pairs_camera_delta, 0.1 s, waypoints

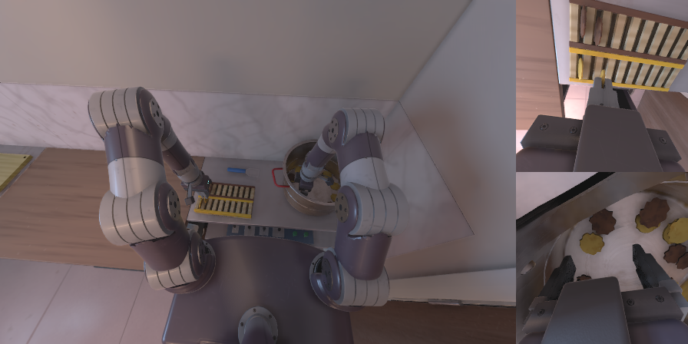R 197 80 846, -4 54 84, 18 -83 53, 91. L -221 94 768, 9 54 84, 99 6 -14, 4. Base. Camera 1615, 0 -55 -84

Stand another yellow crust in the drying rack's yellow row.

R: position x=+0 y=+5 z=+7 rotation rx=-1.1 ry=+1.7 rz=-1.1 | L: position x=-14 y=+8 z=+7 rotation rx=-0.6 ry=-4.7 rz=+1.9 grip=-3 | base forward=+1 left=+1 turn_left=+0.0
